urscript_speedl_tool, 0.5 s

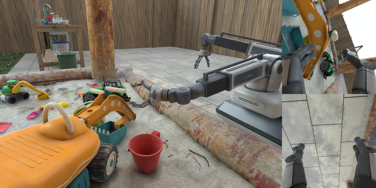R 547 333 1606, 0 100 0, -91 0 -42, 126, tips 0 -75 146, 12 74 147, -12 74 147. L -36 322 854, -93 11 34, 3 -92 39, 72, tips 0 45 145, 12 -43 147, -12 -43 146. Camera 601, 0 35 94, 100 0 0

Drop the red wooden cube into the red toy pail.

speedl(in_tool([0.000, 0.000, 0.000, 0.00, 0.00, 0.00]), a=5) # right
rq_move(0) # right
set_thumb([0.000, 0.000, 0.000]) # right
set_index([0.000, 0.000, 0.000]) # right
set_middle([0.000, 0.000, 0.000]) # right
speedl(in_tool([-0.175, -0.147, -0.052, 0.84, -0.93, -0.09]), a=5) # left
rq_move(108) # left
set_thumb([0.000, 0.000, 0.000]) # left
set_index([0.000, 0.000, 0.000]) # left
set_middle([0.000, 0.000, 0.000]) # left
